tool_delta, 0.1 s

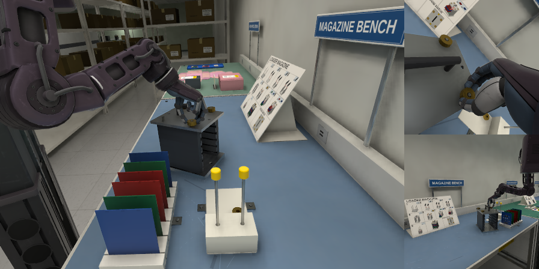R -42 232 590, 0 100 1, 99 0 14, 19, tips 15 23 104, 20 54 104, 5 56 105, -9 36 47, -18 35 43. Base. Camera 415, -2 43 90, 100 6 0

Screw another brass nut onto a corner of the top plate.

R498499502500499502485t496507498i499496499m500493497r500500500l501499501 B500500500
